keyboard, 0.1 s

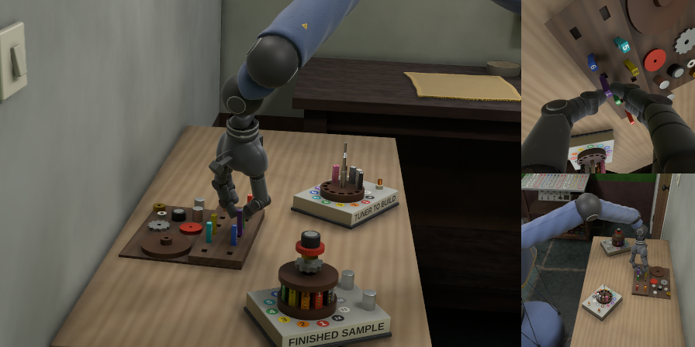R -13 639 1594, 2 95 31, -73 -20 65, 15, tips 0 -13 176, 15 11 179, -15 39 178. Base. Camera 718, 1 33 94, 100 -4 0

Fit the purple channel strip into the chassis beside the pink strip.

> d6 r13 w7 e1 x15
